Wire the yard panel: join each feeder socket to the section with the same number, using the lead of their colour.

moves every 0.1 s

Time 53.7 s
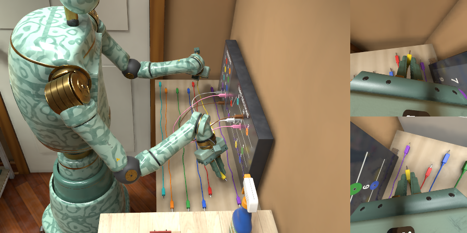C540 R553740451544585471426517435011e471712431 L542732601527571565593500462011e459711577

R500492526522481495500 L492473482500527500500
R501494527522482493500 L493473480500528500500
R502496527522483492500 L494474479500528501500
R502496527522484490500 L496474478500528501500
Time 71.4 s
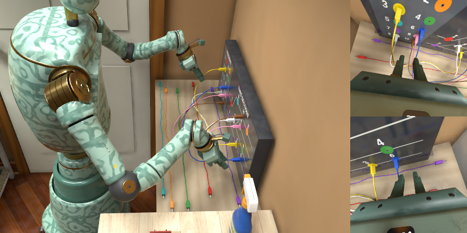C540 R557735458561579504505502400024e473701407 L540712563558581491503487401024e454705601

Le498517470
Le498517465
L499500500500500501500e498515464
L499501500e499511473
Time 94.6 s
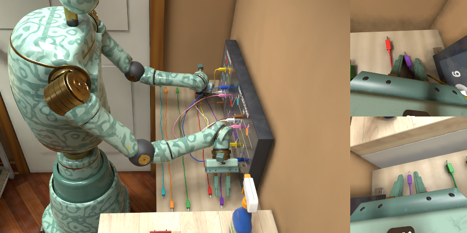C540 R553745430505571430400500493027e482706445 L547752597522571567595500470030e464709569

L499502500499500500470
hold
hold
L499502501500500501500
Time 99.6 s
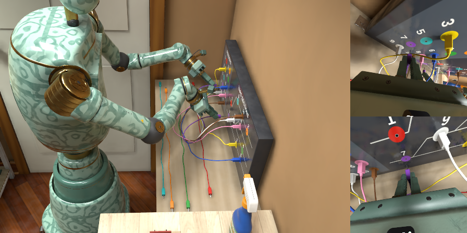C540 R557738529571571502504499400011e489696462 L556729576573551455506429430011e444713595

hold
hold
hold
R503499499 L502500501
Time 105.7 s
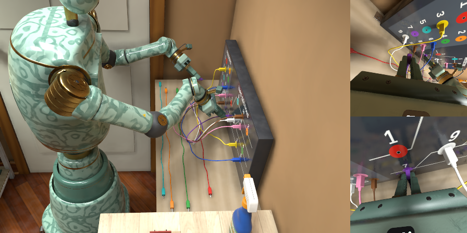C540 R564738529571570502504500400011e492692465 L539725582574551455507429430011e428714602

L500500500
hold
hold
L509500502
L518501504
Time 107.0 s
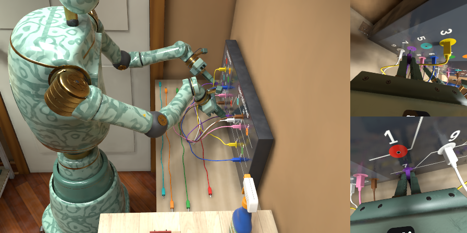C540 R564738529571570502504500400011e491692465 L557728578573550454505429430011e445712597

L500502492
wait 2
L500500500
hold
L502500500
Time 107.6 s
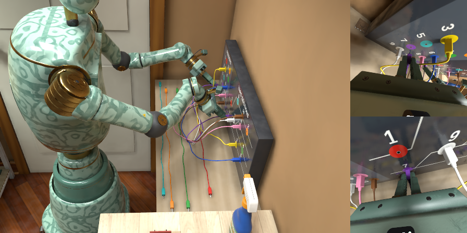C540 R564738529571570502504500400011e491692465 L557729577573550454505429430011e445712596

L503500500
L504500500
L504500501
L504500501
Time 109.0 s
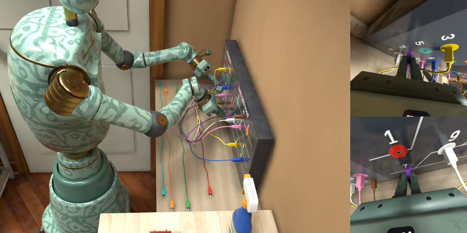C540 R564738529571570502504500400011e492692465 L562729577574550454505429430011e450711595

R505501500 L513502499501498497500
R506501500500500498500 L514502499500497498500
L511502499500498498500e506501491
R505501501 L510502499500498499500
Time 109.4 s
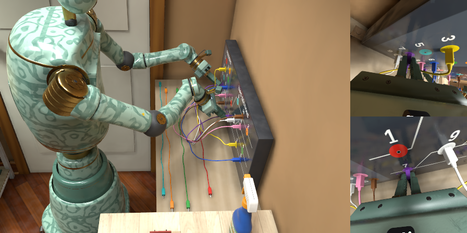C540 R564738529572570502504499400011e491692465 L563729577575549455504429430011e451711593

L507501499500499500500
R503501501500500500500 L504501500
R502500500 L501500500500500501500
R501500500501500500500 L499500500499501501500
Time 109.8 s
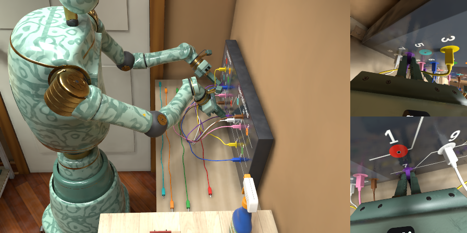C540 R564738529571570502504499400011e491692465 L563729577574550455505429430011e451711594

hold
L499500499
hold
hold
R502500499500500500513 L499500500500501501513
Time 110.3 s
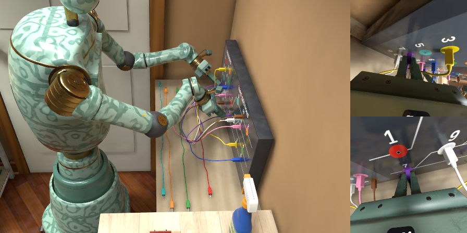C540 R564738529571570502503500400011e491692465 L563729577574549454505428430011e451711594

hold
R500500500
hold
R494498500 L498498500
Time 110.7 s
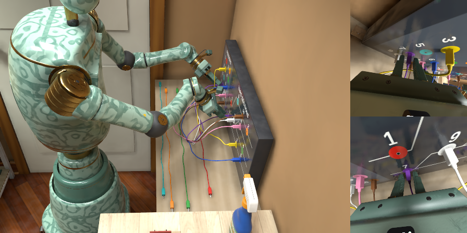C540 R565738529571570502504500400024e492692465 L562729577573550454505429430024e451710594

R485495499 L495498501500500499500
R474492496501501500500 L490497502
R465489493501503500500 L485495502
R459489487501507499500 L481495502501497503500
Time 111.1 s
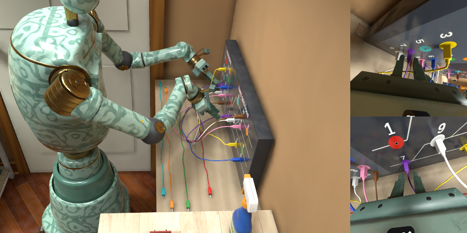C540 R555735528571570502502501400024e489697460 L559728578574550454504429430024e447712596

R456489480502514498500 L478497503502493508500
R459490472502518498500 L477499504504489514500
R466491466502519498500 L479501504506486519500e498499503
R473494460502519499500 L480503506508483521500e506498499
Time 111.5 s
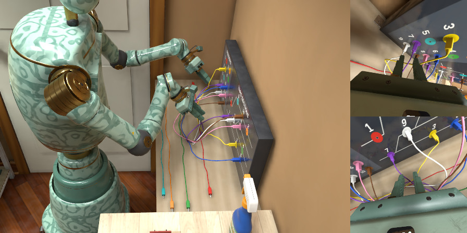C540 R538730518572568489480504402024e477709457 L550727580569565467527435429024e442712598

R481496455502519499500 L481504507510482520500e511497497
R485497451502520500500 L481506509512481520500e513497495
R488498448502522500500 L481507510512481519500e515498490
R491499445501523501503 L480507510514481517503e515500485
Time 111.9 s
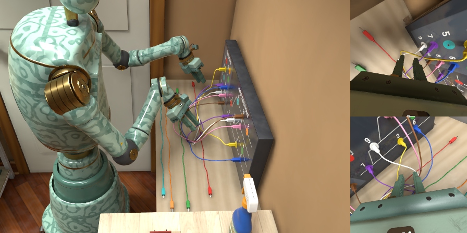C540 R531729498567569472454508411024e465717454 L542730583553585495561459432024e447712596

R494500443501523501500 L479507509515481516500
R495502441501524502500 L478507509516480514500
R496503441500525502500 L478508509517479512500
R496504441500526502500 L477508509518478510500
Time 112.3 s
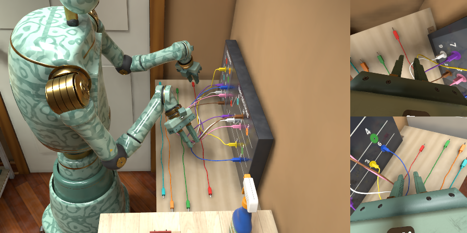C540 R529729475553571453428508431027e456721452 L533733587532591528584486447027e450713587

R496506440500526502500 L476507508518478508500
R495508440499526503500e490502508 L476507507517478505500
R494510442498527504500e494501511 L476507506517477502500
R493512446498526504500 L478509506516477500500
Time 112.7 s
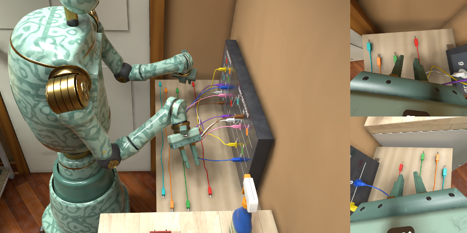C540 R526733450529572437407505463027e452722455 L523737591512582556597502477027e450716576

R494514448498525503500 L480510505515477498500
R494516453498521503500 L483511504512481497500
R494518461498515502500 L486512503507488498500
R495518471499509501500 L490512502503494499500
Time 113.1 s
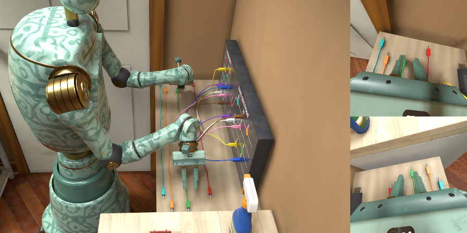C540 R524739430506571430400500492027e454721453 L516741593497571570600500503027e448718570

R497518481 L495511501
R499514490 L498507500
hold
R499501500
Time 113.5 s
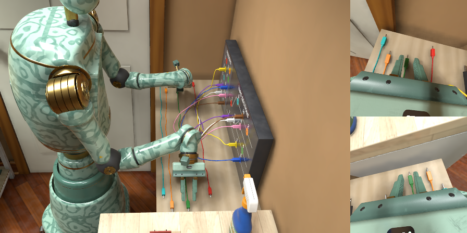C540 R523745425503571430400500495027e453722448 L515745593496571571600500506027e447719570

hold
hold
hold
R500506501500500500495 L499506500500500500495
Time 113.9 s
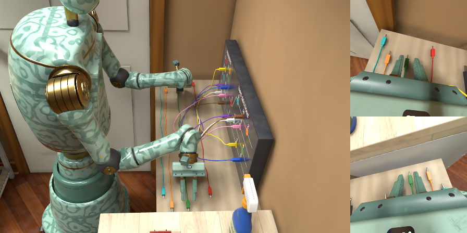C540 R523745425504571430400500495026e453722448 L515745593496571571600500505026e447719570

R499512501499500500500 L499512500
R499515501499499500500 L499515500501501500500
R500514501 L499514500
R500511500 L499512500
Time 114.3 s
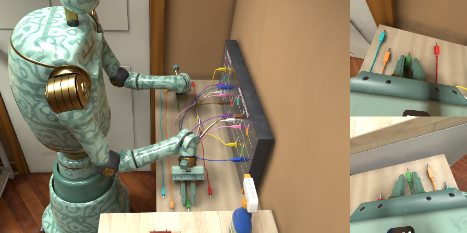C540 R523751426504570429400500494022e452722447 L514751593497570571600500505022e446719572

R500507500 L500508500
R500504500
L500501499499500500500
hold
R500501500501500500478 L500501499499500500478
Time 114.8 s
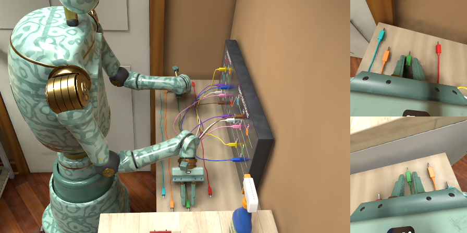C540 R523752426504570429400500494022e452722446 L514752594497570571600500505022e446719572

hold
R500501500
hold
hold
hold
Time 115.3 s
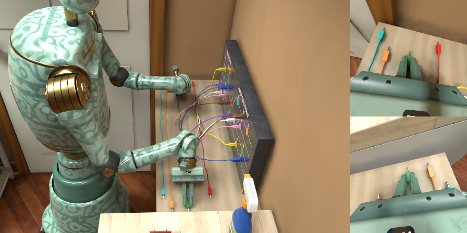C540 R523752426504570429400500494011e452722446 L514752593497570571600500505011e446719572

R501493501500500500500 L501490499
R503484502500499500500 L502479498500502500500
R508476506500493501500 L505468495501509500500
R512474510501485503500 L508463492501516500500
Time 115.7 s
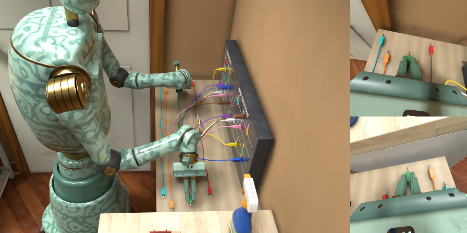C540 R525745428508571430401499487011e453722447 L516743592503570571600500496011e446719571

R517476514502478504500e507498486 L511461488500522500500e498499514
R520481517503474503500 L513462486500525500500
R522484520503471502500 L515463484500527500500
R522486521503471502500 L516465482500528500500
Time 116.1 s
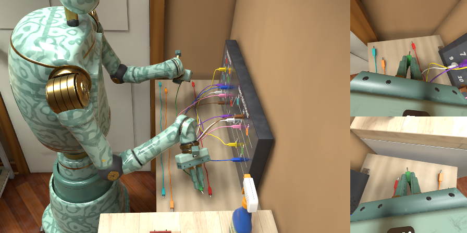C540 R534738435530574440413495451011e456721440 L521727586529570565592499460011e445718578

R522488522503471501500 L516467480500528501500
R522488523504470500500 L517468478500528501500
R521489524503470499500 L518470476500528500500
R520488525503470498500 L519471473499528500500
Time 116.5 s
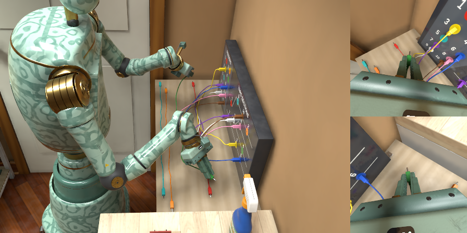C540 R543733444551576460441497419011e460718429 L528714576552570549568500427011e450714585

R520488526502470497500 L520475471499528500500e518482523
R519489526502470496500 L521478469499528500500
R518489527501471495500 L523483469500528500500
R517488527500472495500 L526488470499528500500
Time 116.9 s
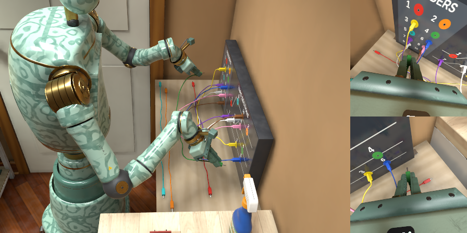C540 R551729455566574486479500402011e466711416 L537705562567570524533501406011e458706594

R516489528500474495500 L532496476499527501500
R515490528499478495500 L537501482499524501500
R517493523500487497500 L537504491499515500500
R519496515 L532505497499506499500
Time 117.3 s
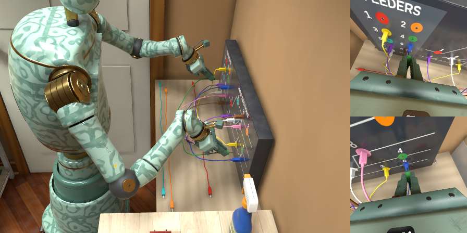C540 R558726466571570503505499400011e471705412 L551706556570571505506501400011e465697600

R517498507 L525504500
R513499502 L518502502499500499500
R506500501 L509500502
R502499500
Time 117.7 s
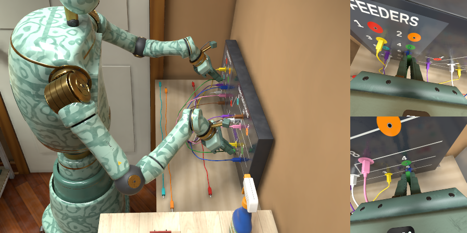C540 R563726467571570503505500400011e475704415 L558707556571570504505500400011e468695599

hold
L500500500
hold
R502499500 L502500500
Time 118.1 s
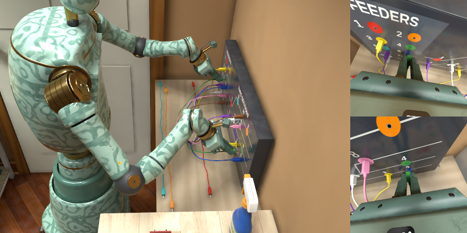C540 R563725467571570503505500400011e475704415 L558707556571570504505500400011e468695599

R504499501 L503500500
R505499501 L505500500
R505499501 L505500501
R505499500 L505499501
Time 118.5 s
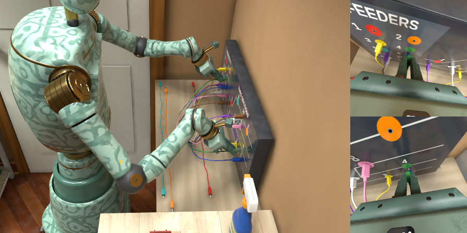C540 R565725467571570503504500400011e477704416 L560707556571570504506500400011e469694598

R505499500 L505499500
R506499501 L506499500
R507499501 L507500500
R506500500
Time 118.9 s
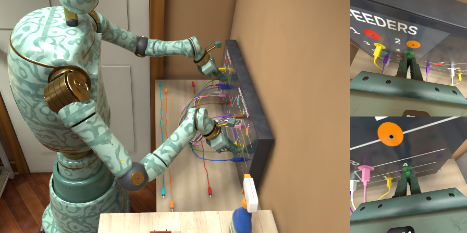C540 R567725467571571503504500400011e478703417 L563707556571570504506500400011e470693597

hold
L502500500
R502500500
hold
R506501501500500499500 L506501500500500499500
R510502501500500497500 L510502501500500498500
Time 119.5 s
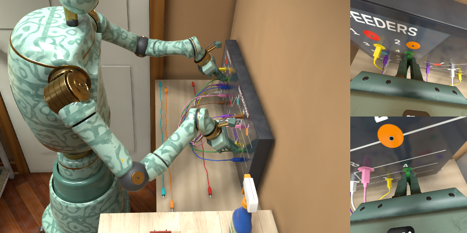C540 R568725467571570503504499400011e479703417 L563707556571570504506500400011e471693597

R513503501 L513503501500500497500
R515503501500499497500 L514504501500500496500e500502496
R515503501 L512504501
R512503501
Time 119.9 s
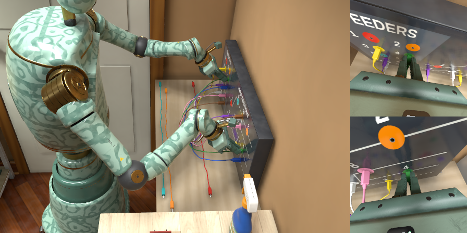C540 R569725467573569503505499400011e479702418 L564707557573568504505500400011e470693596

R508502501501500499500 L507503500500500500500
R505501500501500500500 L504502500500500501500
R502500500500500501500 L501501500499500502500
R500500500500500501500 L499500500499500502500
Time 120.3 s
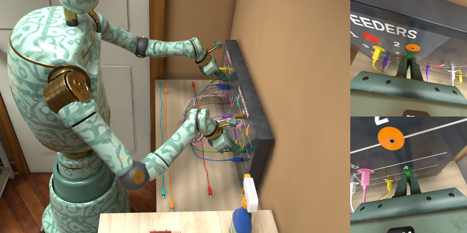C540 R569725467572570503505499400011e479702417 L564707557572570504506500400011e471693596

R500500500 L499500500
hold
hold
R503500500500499500500 L501501500500500500500
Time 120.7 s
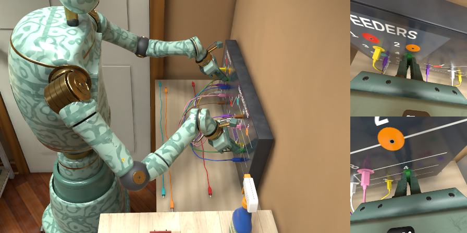C540 R569725467571570503505499400011e479702417 L564707557571570504506500400011e471693596

R506501500500498500500 L503502500500500499500
R510502501500498498500 L505502500
R513504501500499496500 L505502500500500499500
R513504501 L505502500
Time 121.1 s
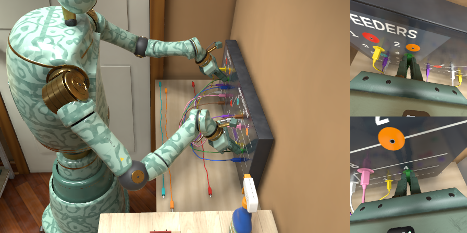C540 R569725467572569504507499400011e479701417 L564707557573569504506500400011e471693596

R512504501501500498500
R508502500501500499500 L504502499
R504501500500501500500 L503501499500500501500
R501500500500501501500 L502501500
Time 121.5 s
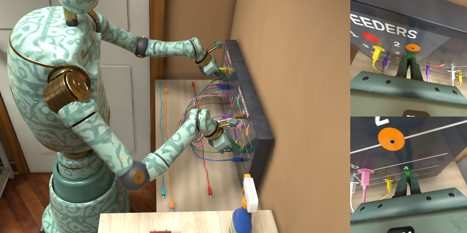C540 R569725467572570503506499400011e479702417 L564707557572569504506500400011e471693596

R499500500500500502500 L501501500
R499500500
L501501500
R499500501
hold
R499500500500500500513
